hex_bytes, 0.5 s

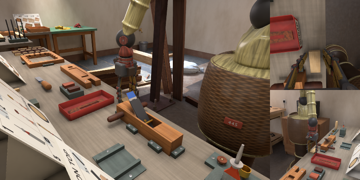R -36 403 760, 1 100 0, 77 0 64, 63. Camera 1209, 1 43 90, 100 -2 0

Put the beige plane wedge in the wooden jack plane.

8008018007FA7F9800C0E
